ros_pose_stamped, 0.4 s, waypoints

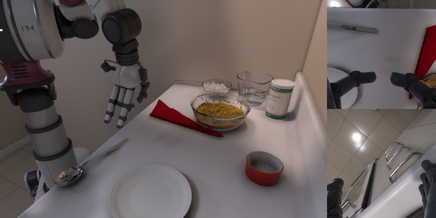R 544 -121 53, 0 0 -100, 0 100 0, 126, tips 0 -75 145, 23 74 147, 0 74 147, -23 74 147. L 360 347 154, -16 8 -98, -62 77 16, 20, tips 0 23 128, 23 -99 133, 0 -15 129, -23 -99 133. Camera 918 251 426, -84 28 -46, 33 94 -4
right_pose: {position: {x: 0.5437, y: -0.1209, z: 0.0531}, orientation: {x: 0.000, y: 1.000, z: 0.000, w: 0.000}}
right_gripper: {position: 0.1261}
right_thumb: {thumb_x: 0.0000, thumb_y: -0.0753, thumb_z: 0.1451}
right_index: {index_x: 0.0230, index_y: 0.0736, index_z: 0.1467}
right_middle: {middle_x: 0.0000, middle_y: 0.0736, middle_z: 0.1467}
right_ring: {ring_x: -0.0230, ring_y: 0.0736, ring_z: 0.1467}
left_pose: {position: {x: 0.3599, y: 0.3475, z: 0.1545}, orientation: {x: 0.333, y: -0.939, z: -0.064, w: 0.064}}
left_gripper: {position: 0.0205}
left_thumb: {thumb_x: 0.0000, thumb_y: 0.0227, thumb_z: 0.1281}
left_index: {index_x: 0.0230, index_y: -0.0988, index_z: 0.1326}
left_middle: {middle_x: 0.0000, middle_y: -0.0155, middle_z: 0.1286}
left_ring: {ring_x: -0.0230, ring_y: -0.0988, ring_z: 0.1326}

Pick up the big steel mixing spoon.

right_pose: {position: {x: 0.5437, y: -0.1208, z: 0.0532}, orientation: {x: 0.000, y: 1.000, z: 0.000, w: 0.000}}
left_pose: {position: {x: 0.3623, y: 0.3091, z: 0.1384}, orientation: {x: 0.087, y: -0.995, z: -0.032, w: 0.045}}
left_gripper: {position: 0.0236}
left_thumb: {thumb_x: 0.0000, thumb_y: 0.0217, thumb_z: 0.1292}
left_index: {index_x: 0.0230, index_y: -0.1029, index_z: 0.1285}
left_middle: {middle_x: 0.0000, middle_y: -0.0198, middle_z: 0.1309}
left_ring: {ring_x: -0.0230, ring_y: -0.1029, ring_z: 0.1285}
